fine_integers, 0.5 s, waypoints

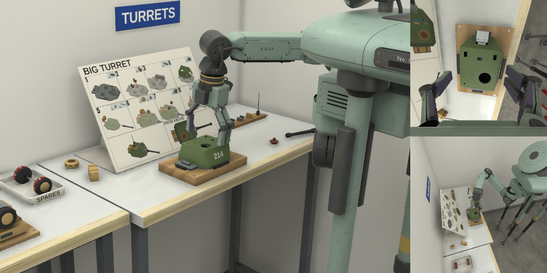R 613 56 96, 10 2 -100, -98 -19 -10, 104. Base. Camera -461 989 612, 71 -61 -34, -65 -76 2
61302,5646,9559,-23670,19485,-982,10356,0,0,0

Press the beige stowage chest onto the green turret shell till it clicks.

61056,7848,11760,-24956,14721,-3287,10358,3,-5,1
